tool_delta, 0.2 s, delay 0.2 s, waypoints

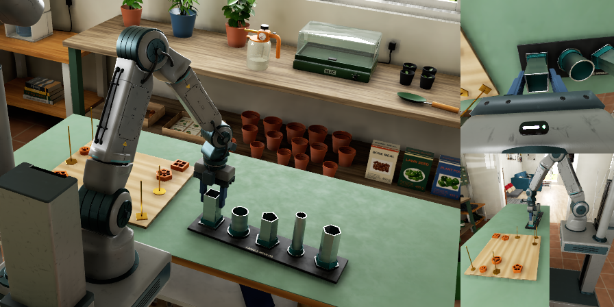R 7 955 1415, 0 100 0, 89 0 -45, 49. Base. Camera 1047, 3 49 87, 100 -6 0

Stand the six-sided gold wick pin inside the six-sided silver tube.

R504486430501500498500 B500500500
